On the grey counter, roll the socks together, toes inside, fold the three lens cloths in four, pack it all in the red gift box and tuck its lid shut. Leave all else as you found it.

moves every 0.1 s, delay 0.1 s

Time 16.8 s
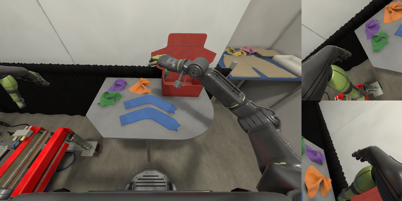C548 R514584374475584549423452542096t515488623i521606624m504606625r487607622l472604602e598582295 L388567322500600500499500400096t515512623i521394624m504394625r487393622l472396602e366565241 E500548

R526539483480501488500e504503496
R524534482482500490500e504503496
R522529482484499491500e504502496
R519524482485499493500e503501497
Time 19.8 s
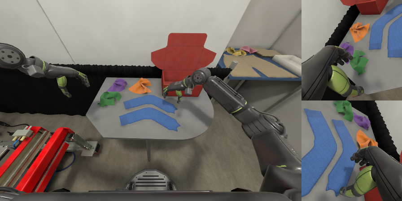C548 R533615358500600500415500553074t515503624i521591626m504593625r488591622l472593608e600585291 L414582343499600500444499417074t515496624i521408625m504407625r488409622l472407608e371526253 E500548

R500504500t500504500i500496500m500495500r500495500 L529519518500514499500t500495500i500505500m500505500r500505500
R500504499t500504500i500496500m500495500r500495500l500495501 L528520517500514500500t500495500i500504500m500505500r500505500l500505501
R500505499t500504500i500495500m500495500r500495500 L528522516501513500500t500496500i500504500m500505500r500505500
R500504500t500504500m500495500r500495500l500496500 L528522515501512499500t500495500i500505500m500505500r500505500l500504500
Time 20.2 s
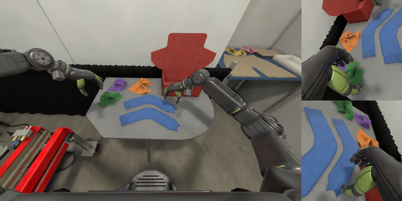C548 R533617358500600500415500553064t515507624i521586626m504587625r488585622l472586610e600586290 L426591351499600499428499431062t515491624i521414625m504413625r488415621l472414610e377524268 E500548

R500504500t500504500i500495500m500495500r500496500 L528523515501512499500i500505500m500505500
R500505500t500504500i500495500m500495500r500496500l500497499 L528525515500512500500t500496500i500505500m500505500r500504500l500503499
R500505500t500504500m500495500 L528527515500512500500t500497500m500505500
R500505500t500504500i500496500m500495500r500496500l500496500 L528528514501511500500t500491499i500505499m500502499r500504500l500504500e521515531
